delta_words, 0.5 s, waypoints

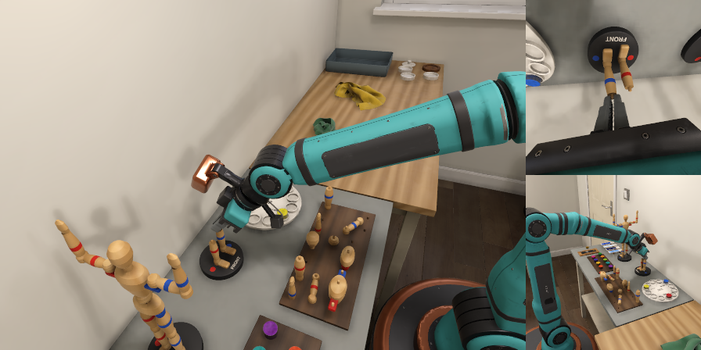R -143 557 507, -62 77 11, -18 0 -98, 5. Camera 679, -4 63 78, 100 7 0

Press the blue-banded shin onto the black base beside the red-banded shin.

R down 14 tipaway 0 close 4
